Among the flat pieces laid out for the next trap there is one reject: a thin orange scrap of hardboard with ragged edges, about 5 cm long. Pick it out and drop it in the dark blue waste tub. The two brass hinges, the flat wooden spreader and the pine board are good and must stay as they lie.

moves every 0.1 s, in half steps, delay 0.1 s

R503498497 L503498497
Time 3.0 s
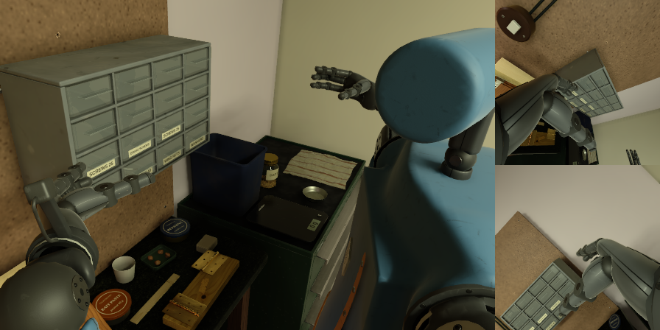C527 R553567493409496459461480590096t517487622i529606624m506607625r482607621e591649471 L456568365543496590587474458096t517513622i529394624m506393625r482393621e495629285

Rm500498500
Rm500481499r501490501
Rm500456486r504458495
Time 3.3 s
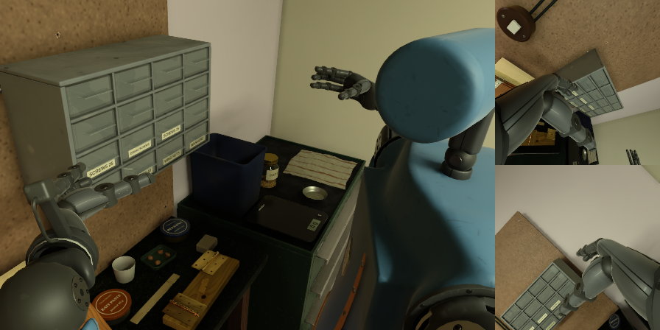C527 R553567493409496459461480590096t517487622i529606624m506601625r482604621e591649471 L456568365543496590587474458096t517513622i529394624m506393625r482393621e495629285

Ri500499500m500445464r505437468
Rm500460458r503450449
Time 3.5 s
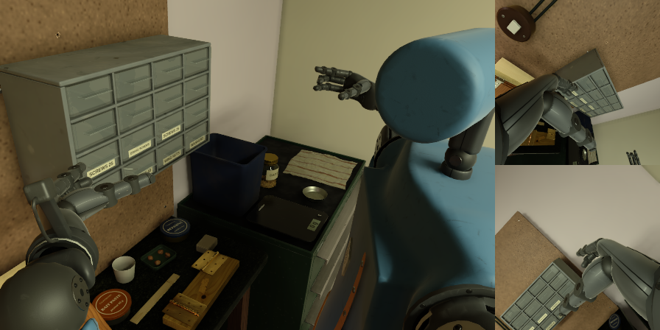C527 R553567493409496459461480590079t517487622i529605624m506561609r486561613e591649471 L456568365543496590587474458096t517513622i529394624m506393625r482393621e495629285

Rm500483470r501479455
hold
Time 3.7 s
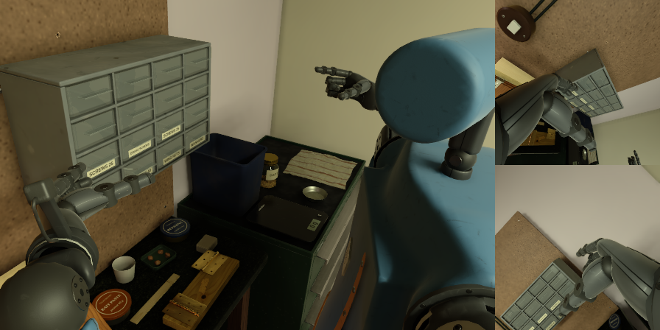C527 R553567493409496459461480590071t517487622i529605624m506545582r487540574e591649471 L456568365543496590587474458096t517513622i529394624m506393625r482393621e495629285

Rm500499494r500500492
Ri500499501m500500495
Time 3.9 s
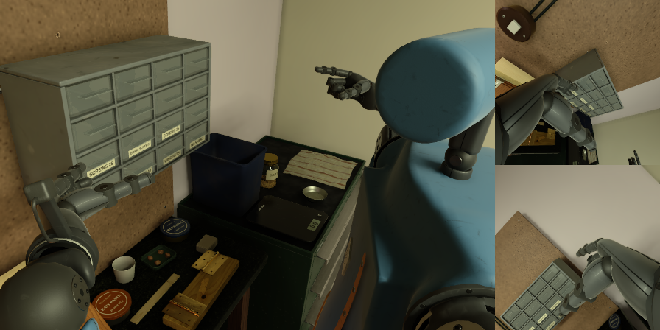C527 R553567493409496459461480590071t517487622i529605624m506544578r487540568e591649471 L456568365543496590587474458096t517513622i529394624m506393625r482393621e495629285

R497500503501500499500t500506502i499489502m500500497
R490506510504498496500t500511502i498484500
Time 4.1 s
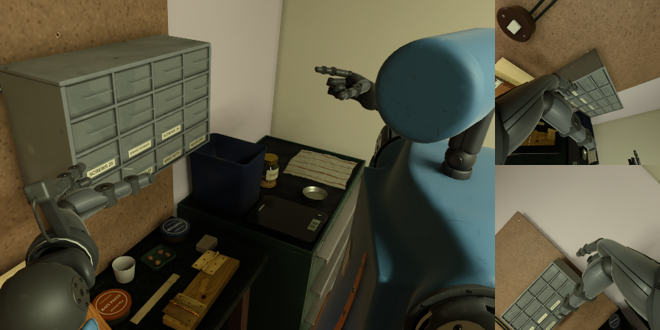C527 R552567493409497459461480590068t517488622i529601625m506544575r487540567e591649471 L456568365543496590587474458096t517513622i529394624m506393625r482393621e495629285

R476520521511494491500t500512501i499487498
R459536530517492486500t500511499i499490492
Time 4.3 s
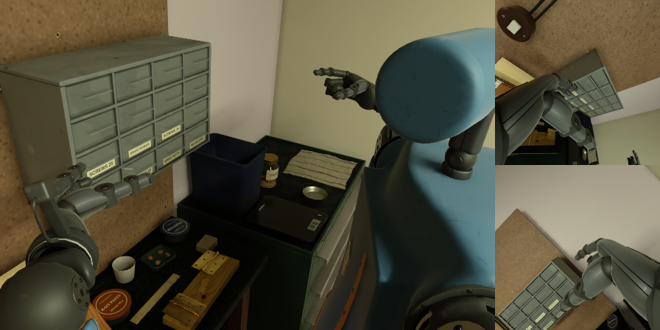C527 R550570495410501457458477588053t517497624i527589624m506544575r487540567e590649471 L456568365543496590587474458096t517513622i529394624m506393625r482393621e495629285

R445548527520490480500t500510494i499489486
R438556520523490477500t500512487i499489487
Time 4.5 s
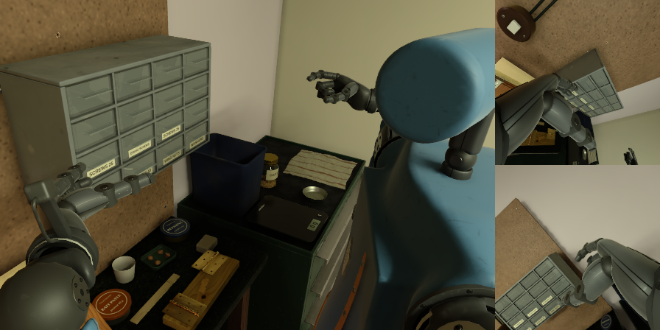C527 R544575498412511454453474584042t517504622i527582617m506544575r487540567e589649471 L456568365543496590587474458096t517513622i529394624m506393625r482393621e495629285

R435562506524490476500t500511485i499490492
R434564493524490476500t500510490i499492498
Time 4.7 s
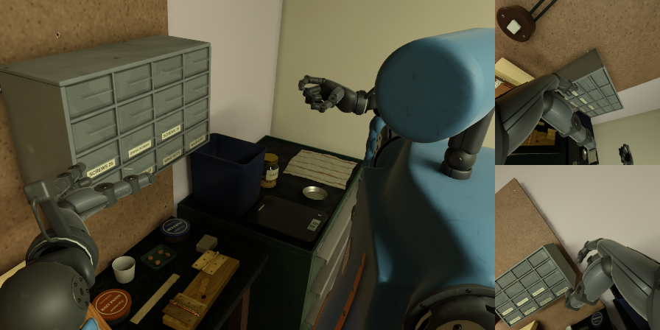C527 R536583500415523452447471580030t517513612i527575609m506544575r487540567e589650470 L456568365543496590587474458096t517513622i529394624m506393625r482393621e495629285

R436564482524490476500t500510496i500496500
R438564475524490476500t500501500i500497499m500500499
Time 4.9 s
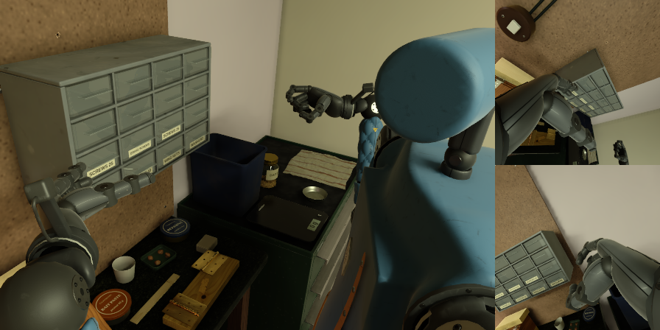C527 R529591498420535451441469575022t517518608i526571609m506544575r487540567e589651468 L456568365543496590587474458096t517513622i529394624m506393625r482393621e495629285

R441564466524490476500t501508498i499489496m500500497r500500498
R442562459524490476500t500503499i500499500m500499500r500500501
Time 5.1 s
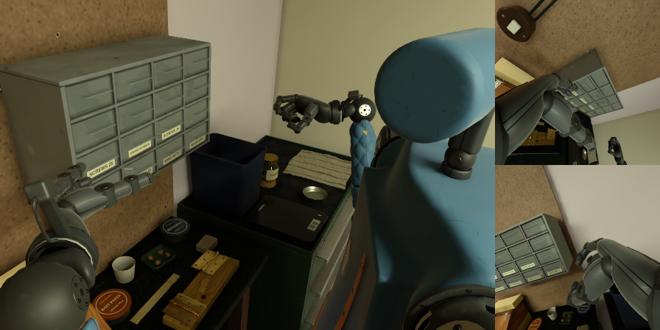C527 R522599495426546452435468569019t517520608i526567608m506544574r487540566e589652466 L456568365543496590587474458096t517513622i529394624m506393625r482393621e495629285

R443562455524490476500i500501501m500500501r500500501e499508484
R445560451523490477500i500505502
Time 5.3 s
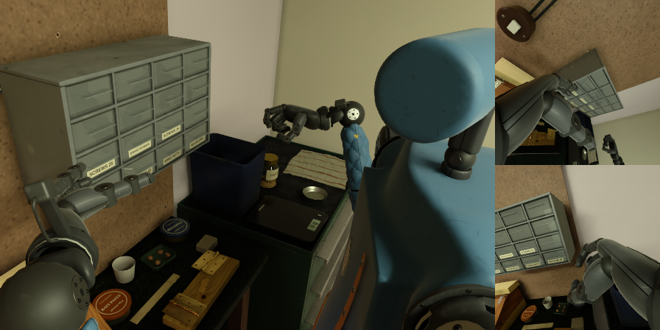C527 R516606490432557453430469564015t517523607i526567608m506543574r487540567e589653464 L456568365543496590587474458096t517513622i529394624m506393625r482393621e495629285

R446560449523490477500
R449560446525488477500
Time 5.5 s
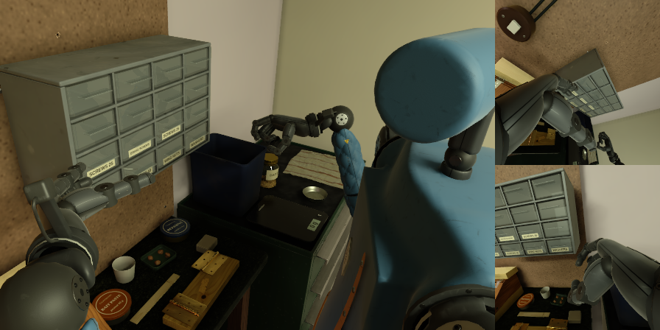C527 R510613485440567456424470558017t517523607i526569609m506544575r487540567e590653463 L456568365543496590587474458096t517513622i529394624m506393625r482393621e495629285

R452560444525488477500
R452560441524490476500e492502497
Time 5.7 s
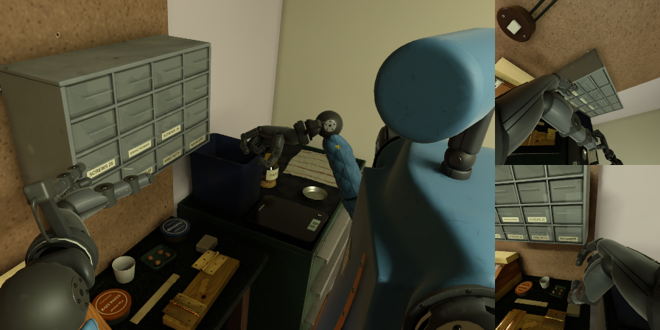C527 R504621479448576460419471552017t517523607i526569609m506544575r487540567e590653463 L456568365543496590587474458096t517513622i529394624m506393625r482393621e495629285

R453562439523490477500e484502499
R455560438523488477500e496490521
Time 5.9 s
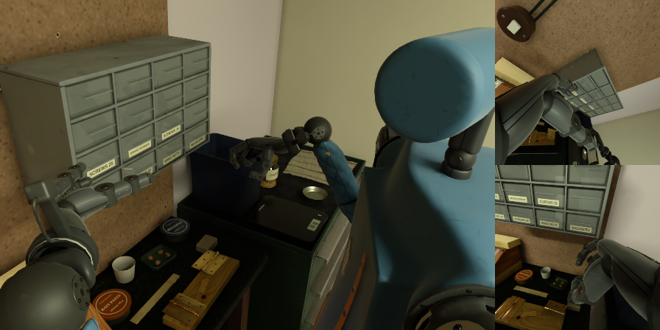C527 R499628473457583465415475546017t517523607i526569609m506544575r487540567e589654462 L456568365543496590587474458096t517513622i529394624m506393625r482393621e495629285

R456560436524488476500e500478542
R459562436524490476500e490472552
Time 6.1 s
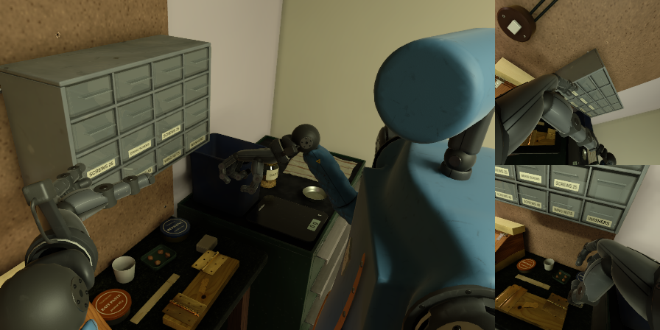C527 R494635466466590471411479540017t517523607i526569609m506544575r487540567e589651467 L456568365543496590587474458096t517513622i529394624m506393625r482393621e495629285

R460562435524490479500e470478544
R462564434523488477500e453480538
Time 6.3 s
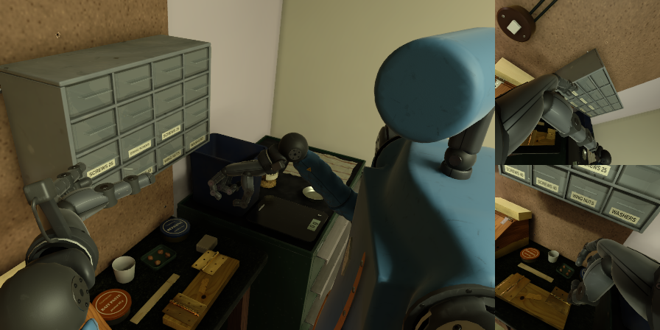C527 R490643459475594479408483535017t517523607i526569609m506544575r487540567e586649472 L456568365543496590587474458096t517513622i529394624m506393625r482393621e495629285

R464564434523488477500e439484524
R467562434523490477500e434482521
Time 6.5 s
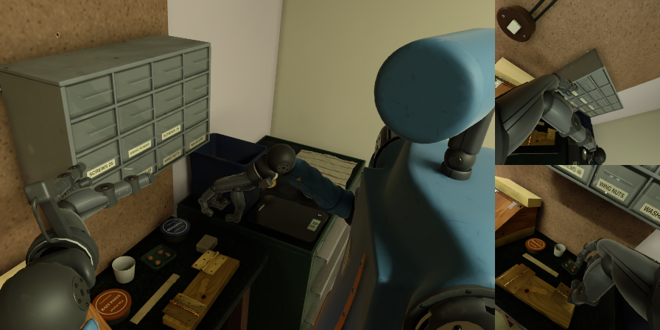C527 R486650452484598486405489529017t517523607i526569609m506544575r487540567e580647475 L456568365543496590587474458096t517513622i529394624m506393625r482393621e494629285

R474556441520490480500e435478520
R480548452516492484500e443484511
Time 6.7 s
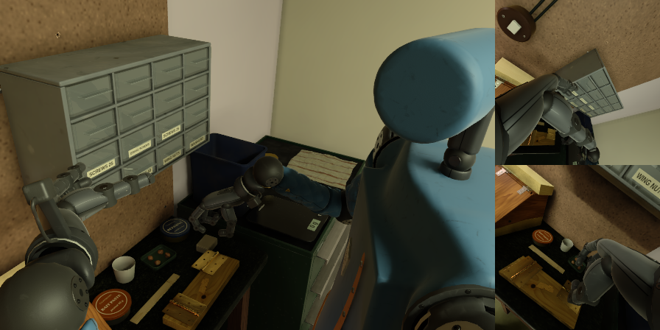C527 R483657446493600494403494525017t517523607i526569609m506544575r487540567e573645477 L456568365543496590587474458096t517513622i529394624m506393625r482393621e495629285

R487536465511494489500e458490503
R494522477507496493500e470492501
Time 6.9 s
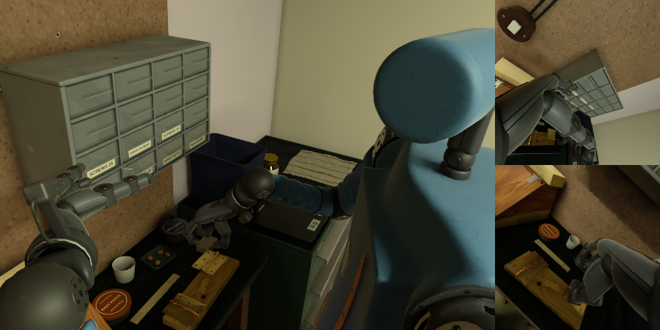C527 R481661443498600499403498523017t517523607i526569609m506544575r487540567e568644477 L456569365543496590587474458096t517513622i529394624m506393625r482393621e495629285

R499510487503498497500e483494503
R501502493501498499500
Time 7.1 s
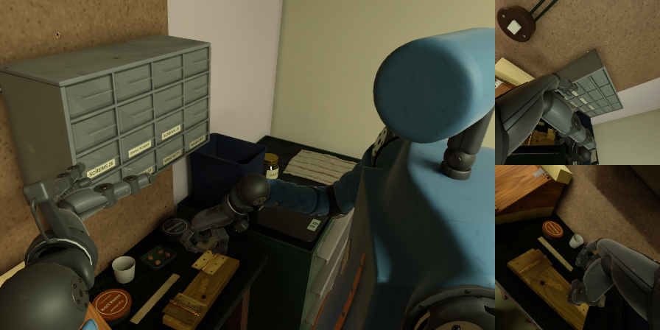C527 R481663441499600500403499522017t517523607i526569609m506544575r487540567e566643478 L456569365543496590587474458096t517513622i529394624m506393625r482393621e495629285

hold
hold
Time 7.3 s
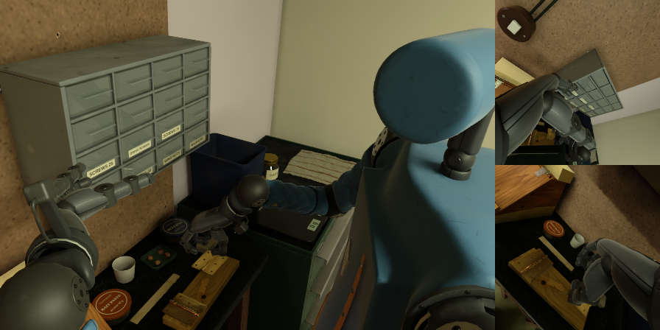C527 R481663441499600501402499522017t517523607i526569609m506544575r487540567e566643478 L456568365543496590587474458096t517513622i529394624m506393625r482393621e495629285

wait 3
R504496501
hold
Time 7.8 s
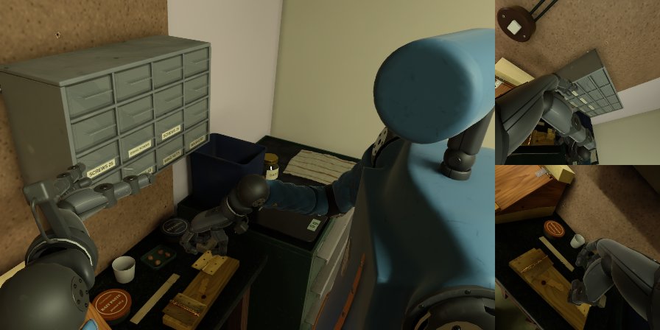C527 R481663441499600500402499522017t517523607i526569609m506544575r487540567e566643478 L456568365543496590587474458096t517513622i529394624m506393625r482393621e495629285

hold
R503498497
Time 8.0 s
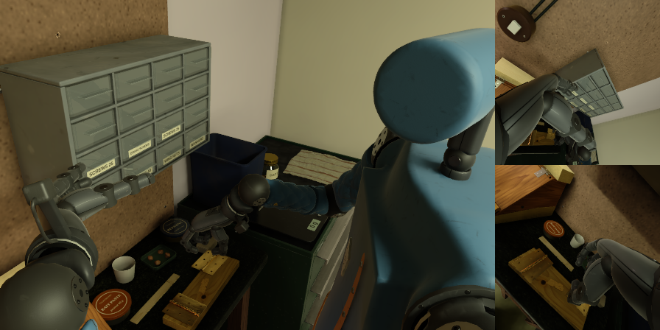C527 R481663441499600500402499522017t517523607i526569609m506544575r487540567e566643478 L456568365543496590587474458096t517513622i529394624m506393625r482393621e495629285

R503502497e493488516 L503502500
R501514499e485472544 L503514500e500510486
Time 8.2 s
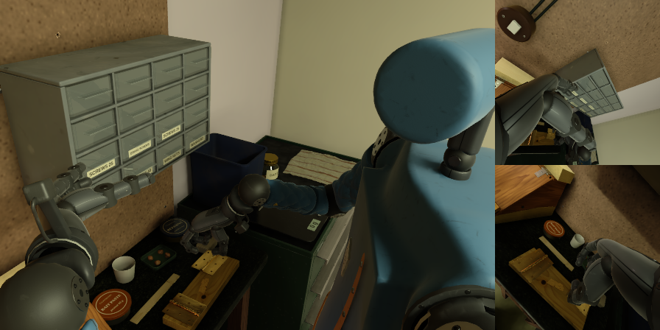C527 R481663441499600500402499522017t517523607i526569609m506544575r487540567e565642479 L456569365543496590587474458096t517513622i529394624m506393625r482393621e495629285

R501530501e479472555 L503532500e501522476
R503546500e480484548 L501546499e501534476
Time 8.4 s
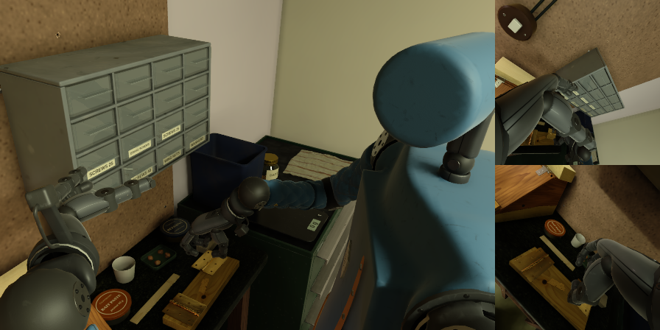C527 R481667441499600501402499522017t517523607i526569609m506544575r487540567e563639485 L456573365543496590587474458096t517513622i529394624m506393625r482393621e495631283

R501550499e485498535 L501550499e503540480
R503542500e487508524 L503542497e500536486
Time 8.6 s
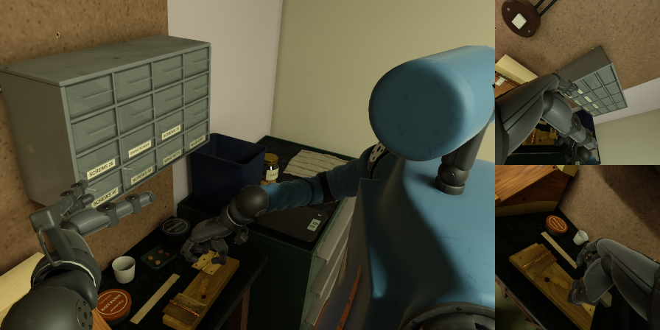C527 R481673441499600501402499522017t517523607i526569609m506544575r487540567e562638489 L456578365543496590587474458096t517513622i529394624m506393625r482393621e495636280

R503536500e489514517 L504536499e497534489
R503534497e489518514 L504534499e496534490
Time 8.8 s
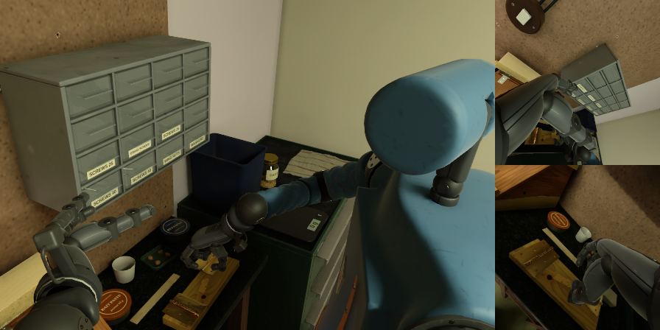C527 R481677441499600501402499522017t517523607i526569609m506544575r487540567e561640492 L456583365543496590587474458096t517513622i529394624m506393625r482393621e495640279

R501536499e487518513 L504536499e497534489
R501532499e486516514 L501534499e496530487
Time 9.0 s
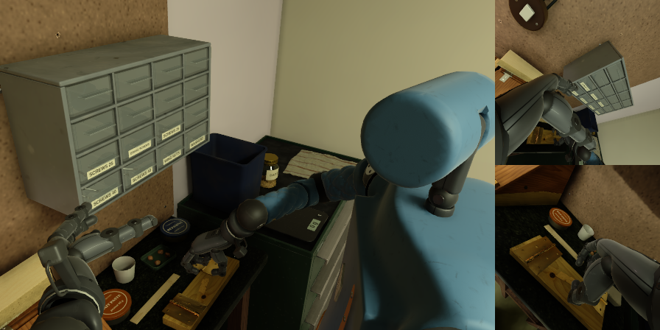C527 R481681441499600501402499522017t517523607i526569609m506544575r487540567e560642493 L456587365543496590587474458096t517513622i529394624m506393625r482393621e495644278

R503522500e486512514 L501522499e491522489
Re489500511 L504506499e491508492
